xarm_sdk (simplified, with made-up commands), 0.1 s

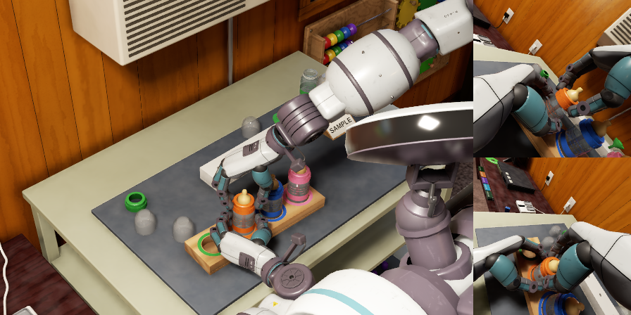R 635 -112 126, -1 1 -100, 76 65 0, 42, tips 21 25 153, 30 87 155, 5 88 154. L 632 -108 74, 70 -68 -23, -70 -72 1, 45, tips 21 -24 153, 30 -89 155, 6 -89 155. Base. Camera -217 691 1269, 56 -51 -66, -67 -74 1
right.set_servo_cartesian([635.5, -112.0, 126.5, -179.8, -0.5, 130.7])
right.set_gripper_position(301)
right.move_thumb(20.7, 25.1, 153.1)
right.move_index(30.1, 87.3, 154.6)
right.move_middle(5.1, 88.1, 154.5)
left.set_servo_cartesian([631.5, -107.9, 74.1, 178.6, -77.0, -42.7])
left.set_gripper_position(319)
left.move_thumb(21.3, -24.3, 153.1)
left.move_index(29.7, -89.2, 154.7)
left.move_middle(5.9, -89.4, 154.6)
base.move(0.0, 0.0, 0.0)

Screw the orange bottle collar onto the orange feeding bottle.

right.set_servo_cartesian([636.4, -111.0, 124.8, -179.9, -0.6, 115.3])
right.set_gripper_position(196)
right.move_thumb(24.1, 59.0, 144.2)
right.move_index(29.3, 65.4, 148.6)
right.move_middle(6.7, 76.1, 151.4)
left.set_servo_cartesian([631.1, -107.7, 74.5, 178.1, -77.0, -42.2])
left.set_gripper_position(212)
left.move_thumb(25.2, -56.4, 145.0)
left.move_index(29.3, -66.6, 148.7)
left.move_middle(6.4, -76.7, 150.9)
base.move(0.0, 0.2, 0.0)
